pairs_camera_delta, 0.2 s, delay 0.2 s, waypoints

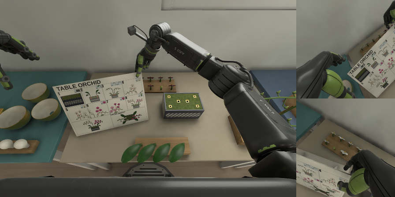R -57 -129 610, -33 86 38, -23 -47 86, 18, tips 15 23 124, 15 70 125, 6 43 74, -10 40 66, -21 39 60. L -351 -81 333, 0 58 81, 0 81 -58, 96, tips 15 12 123, 21 -106 124, 4 -106 125, -13 -107 122, -28 -104 102. Base. Head 0 54. Camera 684, 0 -58 -81

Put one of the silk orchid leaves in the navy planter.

R: position x=-1 y=+5 z=+2 rotation rx=+0.6 ry=+0.4 rz=+0.5 grip=-1 thumb thumb_x=+0 thumb_y=+4 thumb_z=+0 index index_x=+0 index_y=-2 index_z=+0 middle middle_x=+0 middle_y=+0 middle_z=+0 ring ring_x=+0 ring_y=+0 ring_z=+0 little little_x=+0 little_y=+0 little_z=+0 | L: position x=+1 y=+0 z=+0 rotation rx=+0.1 ry=-0.1 rz=+0.1 | base forward=+0 left=+0 turn_left=+0.0
